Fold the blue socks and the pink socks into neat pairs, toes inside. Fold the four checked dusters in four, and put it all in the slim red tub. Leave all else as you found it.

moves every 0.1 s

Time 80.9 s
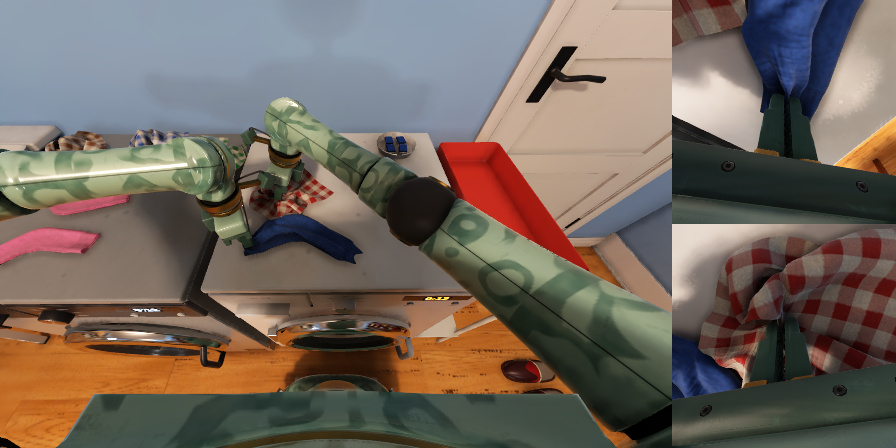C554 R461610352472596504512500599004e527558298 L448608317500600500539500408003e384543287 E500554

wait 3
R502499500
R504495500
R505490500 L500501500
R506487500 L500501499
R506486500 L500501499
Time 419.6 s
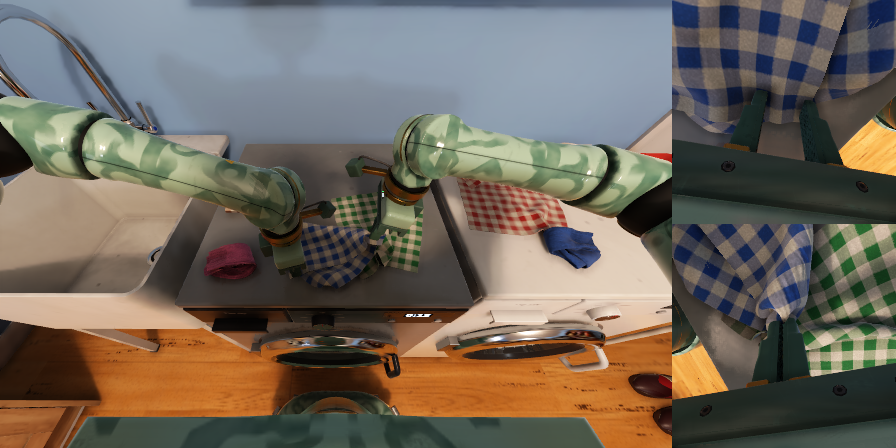C551 R519597320480598503513500599002e598547297 L475610310499600505528505404027e410527302 E500552

hold
hold
hold
L499507498498500500494
hold
hold
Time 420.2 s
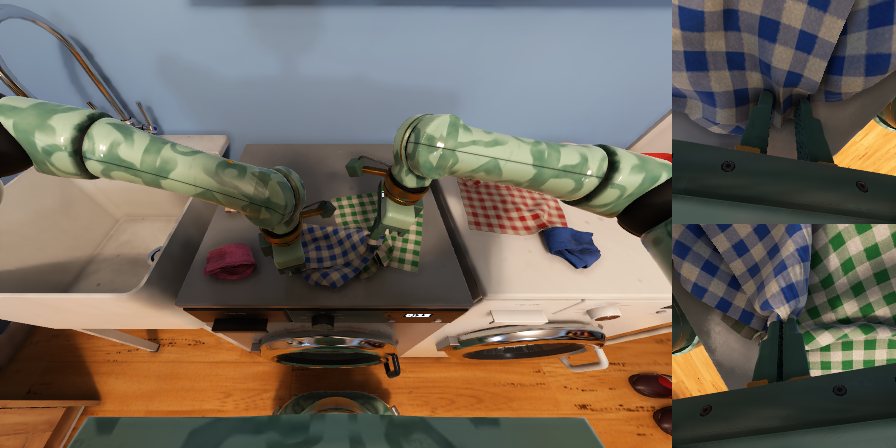C551 R519597320480598503513500599002e598547297 L475610310498600505528505404022e410527302 E500552

hold
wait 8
L500507498499500500490
L500506498500500500490
L499506497500500500494
L499505497500500500494
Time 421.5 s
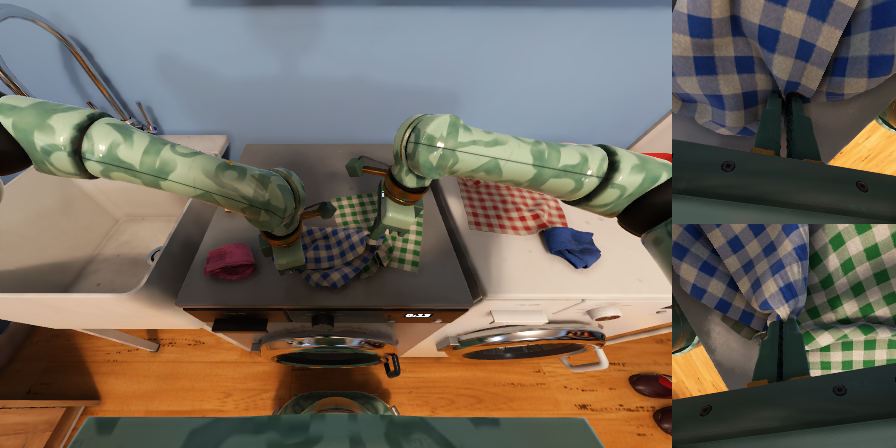C551 R519597320480598503513500599002e598547297 L475610310498600507528507404004e410527302 E500552

L499505498500500500500
L499505498500500500500
L500504498500500500495
hold
hold
